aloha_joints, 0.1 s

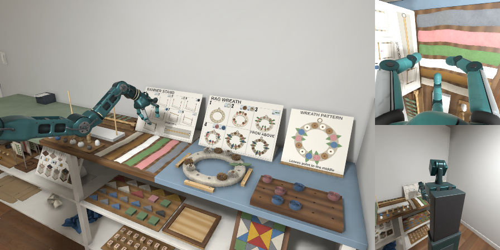R joints -4 66 57 -18 -66 -162, 780 8 1041, 33 -9 -94, -91 24 -34, 52, tips 0 -47 153, 25 14 153, -24 14 153. Torso joints 586. Base. Camera -36 -1015 1535, 68 63 -38, 68 -74 0
[-0.078, 1.158, 1.000, -0.317, -1.155, -2.835, 0.35, 0.000, -0.047, 0.153, 0.025, 0.014, 0.153, -0.024, 0.014, 0.153, 0.586, 0.000, 0.000, 0.000]

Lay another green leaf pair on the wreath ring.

[-0.072, 1.166, 0.971, -0.312, -1.139, -2.833, 0.35, 0.000, -0.047, 0.153, 0.026, 0.015, 0.154, -0.024, 0.014, 0.154, 0.585, 0.002, 0.000, 0.008]
